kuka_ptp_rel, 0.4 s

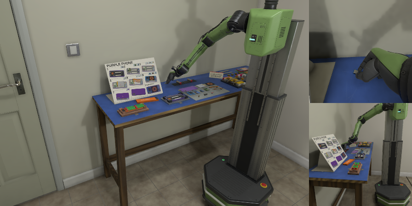R joints -43 57 72 -48 166, 141 -706 48, 37 -32 -87, -55 -83 8, 1, tips 16 35 124, 16 57 126, 6 44 68, -10 41 60. Torso joints 860. Base. Camera 1358 634 722, -56 -70 -44, -78 62 1

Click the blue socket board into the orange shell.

PTP_REL {A1 -1.83, A2 1.42, A3 2.13, A4 -1.78, A5 1.40}
GRIP(0.0)
